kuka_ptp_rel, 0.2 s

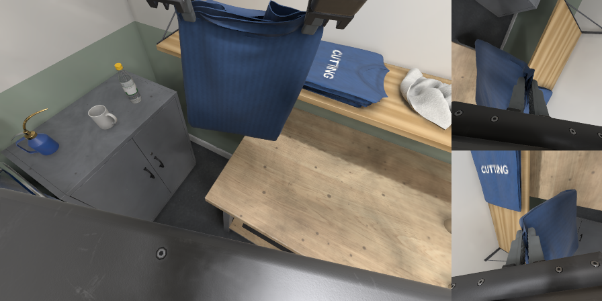R joints 151 9 -100 114 -73 20 108, 454 -52 746, 58 1 -81, -81 4 -58, 7. L joints 157 19 -111 122 -70 21 98, 461 148 745, 58 6 -81, 82 -5 58, 9. Torso joints 939. Base. Head 12 57. Camera 110 14 874, 53 11 -84, 20 -98 0

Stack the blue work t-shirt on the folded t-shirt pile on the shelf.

R: PTP_REL {A1 1.13, A2 0.09, A3 1.09, A4 1.53, A5 -0.26, A6 0.65, A7 1.66}
R: GRIP(4.3)
L: PTP_REL {A1 1.23, A2 0.53, A3 0.92, A4 1.56, A5 -0.13, A6 0.90, A7 1.14}
L: GRIP(5.4)
SET_base({forward 16.2, left 0.0, turn_left 0.04})
